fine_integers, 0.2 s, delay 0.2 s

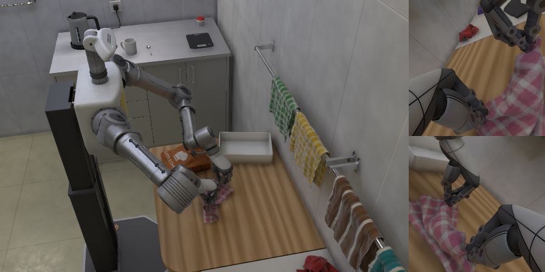R 421 -266 101, 0 0 -100, 98 21 0, 0, tips 18 45 135, 26 55 136, 7 58 136, -11 51 132. L 509 -138 65, 0 0 -100, -61 79 1, 0, tips 18 -47 134, 27 -55 136, 6 -56 136, -11 -52 131. Base. Camera 240 -1406 1400, 12 76 -63, 98 -18 -3
42102,-26630,10095,19701,24400,-8,0,1753,4489,13494,2634,5537,13611,724,5832,13638,-1122,5126,13179,50853,-13789,6484,10109,-29726,-92,0,1791,-4661,13391,2688,-5508,13601,645,-5554,13599,-1144,-5151,13148,0,0,0

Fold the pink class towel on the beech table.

42392,-26617,8990,19293,24745,-8,18,2188,8035,11670,1961,3414,12605,592,4609,13040,-1123,5204,13173,51770,-15184,3893,7936,-30346,-38,0,2181,-7802,11790,1953,-3431,12650,532,-4424,13041,-1144,-5202,13145,17,-2,1
